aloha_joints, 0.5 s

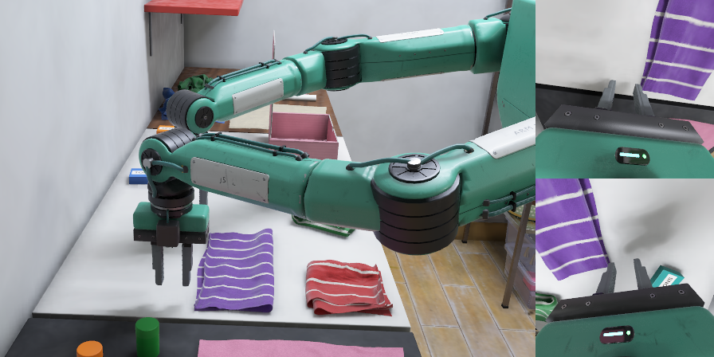R joints 81 2 -91 45 84 -82 -46, 754 -9 50, 0 0 -100, 100 -1 0, 32. L joints 74 25 -77 59 75 -88 -57, 753 220 49, 0 0 -100, -100 1 0, 32. Torso joints 617. Base. Camera 611 1064 570, 0 -93 -38, -100 -1 4
[1.297, 0.440, -1.350, 1.037, 1.301, -1.532, -1.003, 0.29, 1.412, 0.036, -1.593, 0.777, 1.471, -1.433, -0.811, 0.29, 0.617, 0.000, 0.000, 0.000]

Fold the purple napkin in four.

[1.330, 0.454, -1.366, 1.049, 1.347, -1.549, -1.225, 0.36, 1.453, 0.116, -1.621, 1.036, 1.451, -1.395, -0.410, 0.36, 0.617, 0.000, 0.000, 0.000]
